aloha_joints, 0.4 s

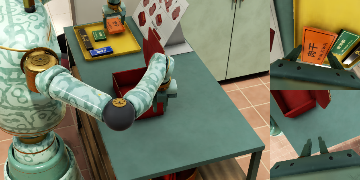R joints 97 60 -92 112 119 -96 3, 466 -263 166, 4 12 -99, 98 -21 1, 24. L joints 70 62 -73 64 97 -92 -57, 508 572 46, -1 21 -98, -100 -3 0, 84. Torso joints 299. Base. Camera 41 -1409 1228, 22 75 -63, 96 -29 -2
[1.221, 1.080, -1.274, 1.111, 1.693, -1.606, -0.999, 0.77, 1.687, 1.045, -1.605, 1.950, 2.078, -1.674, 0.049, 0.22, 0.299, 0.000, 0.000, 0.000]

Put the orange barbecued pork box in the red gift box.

[1.268, 1.157, -1.259, 1.257, 1.753, -1.727, -0.898, 0.68, 1.686, 1.045, -1.605, 1.949, 2.077, -1.673, 0.049, 0.22, 0.299, 0.000, 0.000, 0.000]
